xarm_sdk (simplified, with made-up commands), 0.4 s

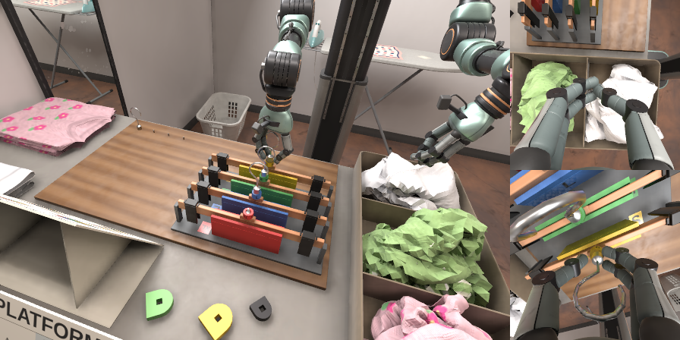R 602 -164 963, -1 0 -100, -36 -93 0, 20, tips 0 -19 145, 12 18 146, -12 18 147. L 587 182 1046, 1 -42 -91, -100 0 -1, 0, tips 0 6 144, 12 -3 146, -12 -3 146. Base. Camera 1177 -65 1397, -74 -18 -64, -29 95 6
right.set_servo_cartesian([602.1, -163.9, 962.6, 179.9, 0.4, -21.2])
right.set_gripper_position(132)
right.move_thumb(0.0, -18.8, 145.4)
right.move_index(11.5, 17.8, 146.3)
right.move_middle(-11.5, 17.8, 146.6)
left.set_servo_cartesian([587.2, 181.6, 1046.3, -179.7, -24.8, -90.0])
left.set_gripper_position(0)
left.move_thumb(0.0, 5.7, 144.0)
left.move_index(11.5, -3.1, 146.2)
left.move_middle(-11.5, -3.3, 146.0)
base.move(0.0, 0.0, 0.0)

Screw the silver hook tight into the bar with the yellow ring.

right.set_servo_cartesian([599.8, -164.8, 962.1, 180.1, 0.2, 30.7])
right.set_gripper_position(133)
right.move_thumb(0.0, -18.6, 145.9)
right.move_index(11.5, 18.5, 146.3)
right.move_middle(-11.5, 17.9, 146.5)
left.set_servo_cartesian([587.1, 181.4, 1046.2, -179.7, -24.8, -90.0])
left.move_thumb(0.0, 5.4, 143.5)
left.move_index(11.5, -2.1, 145.8)
left.move_middle(-11.5, -2.1, 145.5)
